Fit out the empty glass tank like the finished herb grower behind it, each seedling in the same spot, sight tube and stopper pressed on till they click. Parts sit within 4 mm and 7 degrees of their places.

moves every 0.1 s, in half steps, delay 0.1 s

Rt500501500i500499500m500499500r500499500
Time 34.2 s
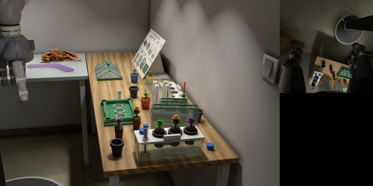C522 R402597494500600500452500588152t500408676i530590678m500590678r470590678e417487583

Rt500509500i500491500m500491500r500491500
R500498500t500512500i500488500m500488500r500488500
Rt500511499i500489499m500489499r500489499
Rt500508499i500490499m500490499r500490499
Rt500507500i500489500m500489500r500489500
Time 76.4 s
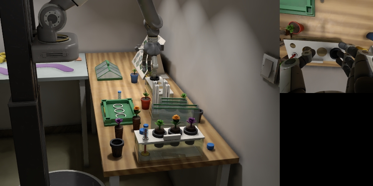C522 R520643682501600502478498598070t500452676i530546678m500546678r470546678e479500634

R452494401499490502500
R452494401499490502500
R452494402500490500500
R453496403498490499500
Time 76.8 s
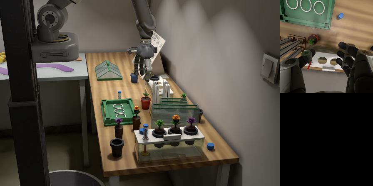C522 R509642661500600502470498595071t500452676i530546678m500546678r470546678e473490622

R456496402497490501500
R458496401499490502500
R459496399499492502500
R460494397499490502500
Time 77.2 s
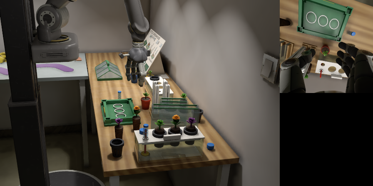C522 R499641639500600502463498593071t500452676i530546678m500546678r470546678e466484610

R464494398498490499500
R466496397498490499500
R470496398499490502500
R473494395499490502500
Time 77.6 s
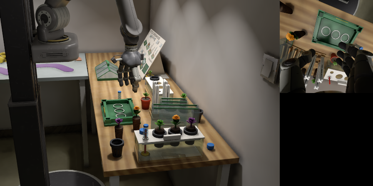C522 R491640616500600502456499590071t500452676i530546678m500546678r470546678e459480598

R475494393500490500500
R477496396498492499500
R479496395497492501500
R484494394499490502500
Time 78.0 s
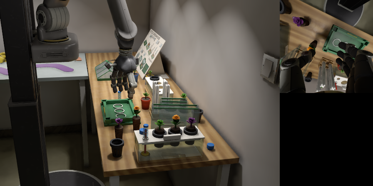C522 R486638593500600502449499586071t500452676i530546678m500546678r470546678e449478583

R489494391500490500500
R489496389498490499500
R491494392498490499500
R493494393498490499500
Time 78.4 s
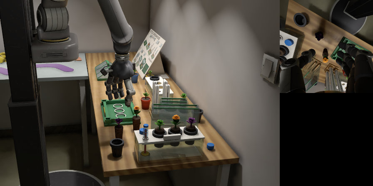C522 R483637569500600502443498582071t500452676i530546678m500546678r470546678e439480569

R493500391498490499500
R493506393499490502500
R493522397499492502500
R495540406498494499500
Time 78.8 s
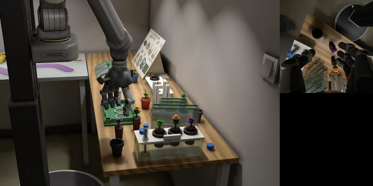C522 R481638545499600502436498577071t500452676i530546678m500546678r470546678e430485557

R495560429498496499500
R498574455
R500568481
R501550496
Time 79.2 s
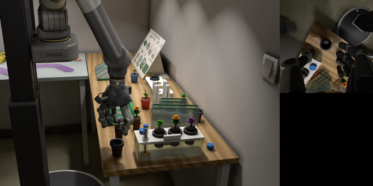C522 R480652531499600502435498576071t500452676i530546678m500546678r470546678e432496545

R501526503
R499508504
hold
hold
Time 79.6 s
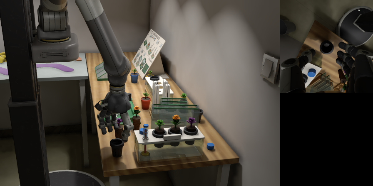C522 R480657531499600501435499576071t500452676i530546678m500546678r470546678e435501543

hold
R499526502t500503500i500497500m500497500r500497500
R499550502t500509499i500495500m500495500r500495500
R499548502t500503500i500497500m500497500r500497500
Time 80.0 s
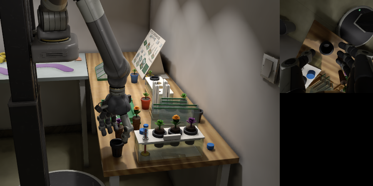C522 R480661531499600501435498576069t500453676i530545678m500545678r470545678e437502543

R500532500t500512498i500493499m500494499r500494499
R498516499t500498501i500501500m500501500r500501500
R500506500i500501500m500501500r500501500
hold
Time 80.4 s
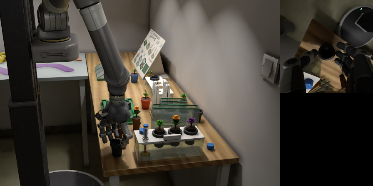C522 R480667531499600501435499576059t500459675i530541678m500541678r470541678e441508541

hold
Rt500505500i500496500m500496500r500496500
Ri500490500m500490500r500490500
Ri500495500m500495500
Rt500505500i500495500m500495500r500495500
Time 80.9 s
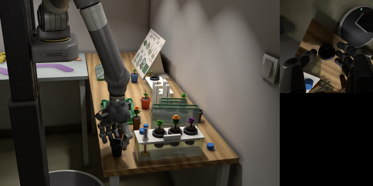C522 R480667531499600501435499576058t500458676i530540678m500540678r470540678e441508541

Rt500501500i500499500m500499500r500501500
Rt500504499i500498500m500497500r500501500
Rt500507498i500497499m500495499r500498499
Rt500509498i500496499m500494499
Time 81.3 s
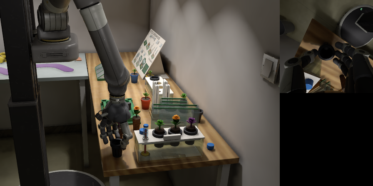C522 R480667531499600501435499576053t500461676i530535678m500537678r470535678e441508541

hold
Rt500508499i500497500m500492499r500497500
Rm500491498
Ri500498500m500490498r500497500
Rt500507499i500498500m500489498
R500492500
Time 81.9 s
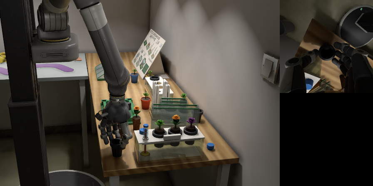C522 R480667531499600501435499576051t500464676i530531677m500538678r470531677e441508541

R499462502
R499428504
R499406510
R497398522
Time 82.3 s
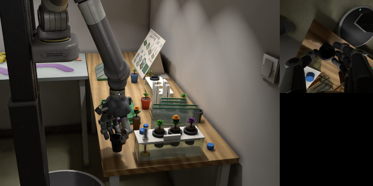C522 R480659531499600501435499576051t500464676i530529677m500538678r470530677e437502543

R495404542
R493416561502498501500
R491434579502496501500
R489452593502494501500
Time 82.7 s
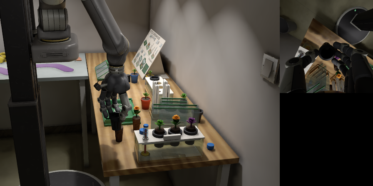C522 R479638540499600501434499575051t500464676i530529677m500538678r470530677e428486555

R488470603502494501500
R489482606500494500500
R493488607
R499488607502494501500e511480544
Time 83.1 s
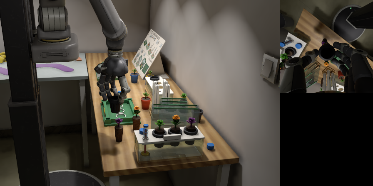C522 R476630562500600500431500572051t500464676i530529677m500538678r470530677e427476569

R506490607502494501500
R510490606502494501500
R518490607502494501500
R525490605502494501500
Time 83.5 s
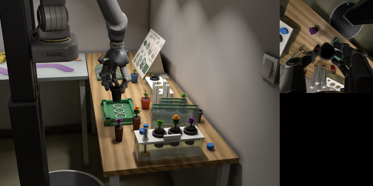C522 R477628585499600500428500570051t500464676i530529677m500538678r470530677e431472580

R532490603502494501500
R540490599502494501500
R547492597502494501500
R552492594503494499500
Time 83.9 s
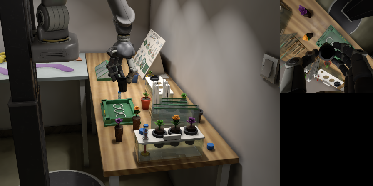C522 R484625608499600500425499566051t500464676i530529677m500538678r470530677e438471589

R558490588503494499500
R563490583502494501500
R570492583502494501500
R573492580501494498500
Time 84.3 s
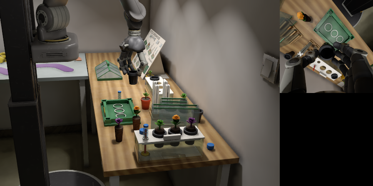C522 R497623628499600500422499563051t500464676i530529677m500538678r470530677e449475594

R574492576501496498500
R574492576500496500500
R576496577500494500500
R574502576501494498500
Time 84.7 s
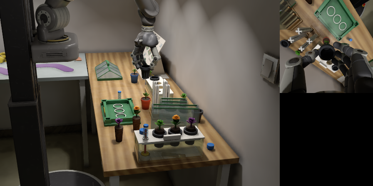C522 R513621645498600500420498560051t500464676i530529677m500538678r470530677e462482599

R570518575501494498500
R564536569
R549560551
R533574529
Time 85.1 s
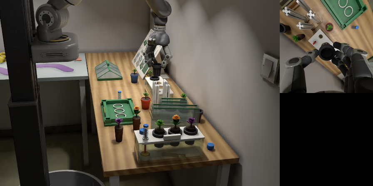C522 R529625662498600500418498557051t500464676i530529677m500538678r470530677e476493608

R515566513
R503548503
R499526497
R499508497
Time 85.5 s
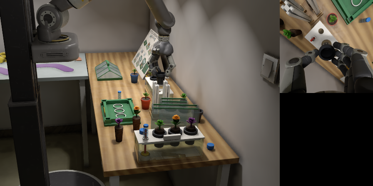C522 R533639666498600500418498557051t500464676i530529677m500538678r470530677e484504613

hold
hold
hold
R499526497e512518495
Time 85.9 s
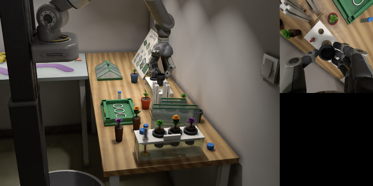C522 R533640666499600500418499557051t500464676i530529677m500538678r470530677e485504613

R499550497502498501500
R500554500i500499500m500488498r500499500
R502546501501500498500
R498536499
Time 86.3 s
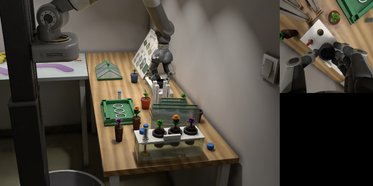C522 R533650666498600501417498556051t500464676i530529677m500538678r470530677e488509612

R498524499
R500512500
hold
hold
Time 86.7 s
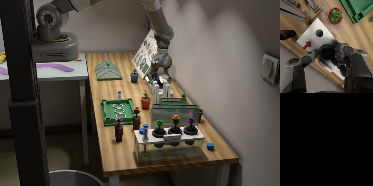C522 R533655666499600501417499556050t500464676i530528677m500538678r470529677e490513614

hold
Rt500505499m500491498
Rt500502500m500497500
Rt500499500i500501500m500501500r500501500
Rt500498500i500503500m500502500r500502500
Rt500496500i500504500m500503500r500504500
Rt500496500i500505500m500504500r500505500
Rt500494500i500510501m500505500r500509501
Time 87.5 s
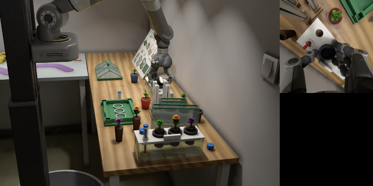C522 R533655666499600501417499556056t500461676i530531677m500541679r470531677e490513614

Rt500496500m500502500r500508501
Rm500498500
Ri500503500r500503500
hold
Ri500501500r500501500
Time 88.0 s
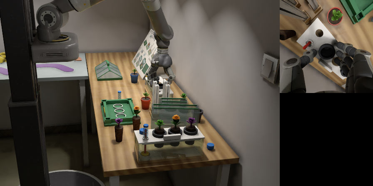C522 R533654666499600501417499556061t500457676i530540678m500542679r470540678e490513614

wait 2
R507468492t500497500i500504500m500503499r500504500
R516440482500502500500
R521442473499516502500t500497500i500503500
R525460468499530502500m500501500
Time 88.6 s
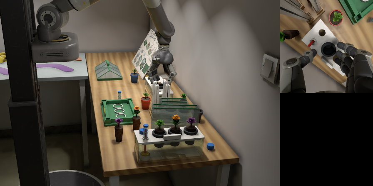C522 R535648664500600501418499557064t500456676i530543678m500543678r470543678e488509612

R526474471501542503500
R526480473502550501500
R523484474502554501500
R523486474502556501500
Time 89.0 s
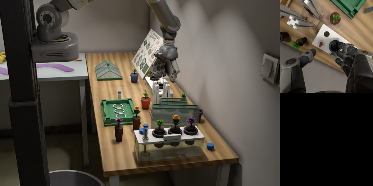C522 R540641657499600502438498579066t500454676i530544678m500544678r470544678e485505608

R524488472502556501500
R524488472502554501500
R524490470502554501500
R524490472502554501500
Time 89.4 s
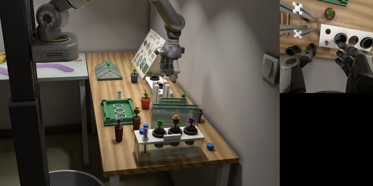C522 R545638651499600504477496597066t500454676i530544678m500544678r470544678e484504607

R524490470500554500500
R524490472500554500500
R524492472502554501500
R526494473503554499500
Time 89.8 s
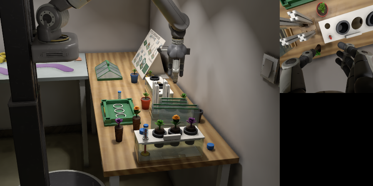C522 R551636645501600505518495598066t500454676i530544678m500544678r470544678e483503607

R524498470503554499500e499500496
R524504470501550498500e504506495
R528516465500536500500e511518493
R531530464500518500500
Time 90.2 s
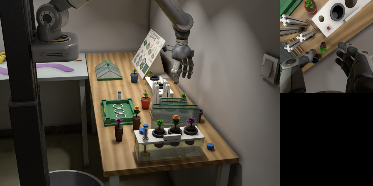C522 R556636639504600505556493582066t500454676i530544678m500544678r470544678e484503607

R521540475
R507538492501502498500
R501522498
R500506500
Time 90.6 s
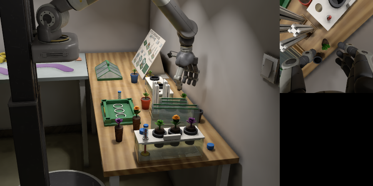C522 R561643633504600505563493577066t500454676i530544678m500544678r470544678e487509605

hold
hold
hold
R500532500t500505500i500495500m500495500r500495500
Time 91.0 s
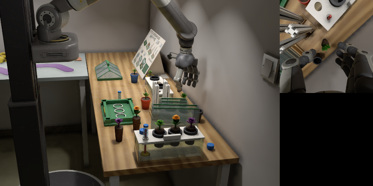C522 R561644633505600505563493577066t500454676i530544678m500544678r470544678e488510605

R499566497
R499580497t500505500i500495500m500495500
R502572501t500505500i500495500m500495500r500495500
R500554500t500505500i500495500m500495500r500495500
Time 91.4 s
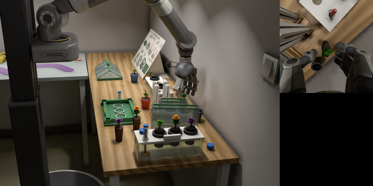C522 R561658633504600505563493577058t500458676i530539678m500539678r470540678e492517606

R498538499t500501500i500499500m500499500r500500501
R501520498t500510498i500495499m500495499r500496499
Rt500502500i500499500m500498500r500498500
R500498500t500511498i500494499m500494499r500494499
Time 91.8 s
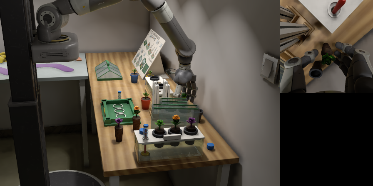C522 R561665633505600505563493577048t500464675i530535678m500535678r470536678e494523606

Rt500498500i500500501m500500501r500499500
Rt500503500i500497500m500497500r500497500
Rt500503501i500490501m500490501r500490501
Rt500508501
Rt500502500i500499500m500499500r500499500
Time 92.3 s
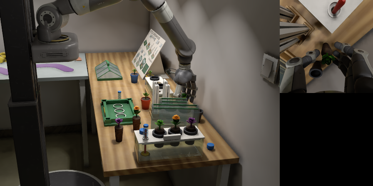C522 R561665633505600505563493577040t500468675i530531678m500531678r470531678e494523606

Rt500505499i500501499m500500499r500501499
Ri500502499m500499498
Rt500506498i500497499m500494498r500498499
Rt500505499
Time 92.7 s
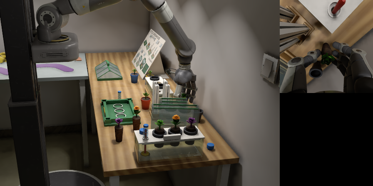C522 R561665633505600505563493577035t500471675i530527678m500529678r470528678e494523606

hold
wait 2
R500462500
R500422500
R499398502
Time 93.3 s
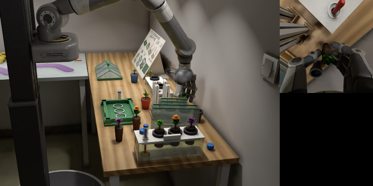C522 R561662633504600505563493577033t500472675i530524677m500529678r470526677e493521606

R495396503499500502500
R493394510
R486400518499498502500
R480418523499486502500
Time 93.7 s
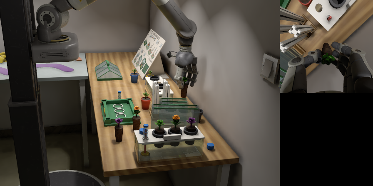C522 R560639634505600505563493577033t500472675i530524677m500529678r470526677e485506606

R479442527499472502500
R479464527499458502500
R479474525499450502500
R477480526499446502500
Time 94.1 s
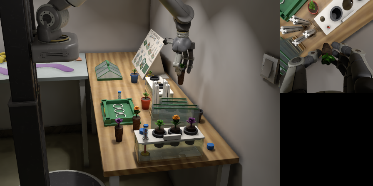C522 R555625639503600505547494588033t500472675i530524677m500529678r470526677e479497606

R476486530500444500500
R476492530500444500500
R476494530499444502500
R476498530499444502500e503504490
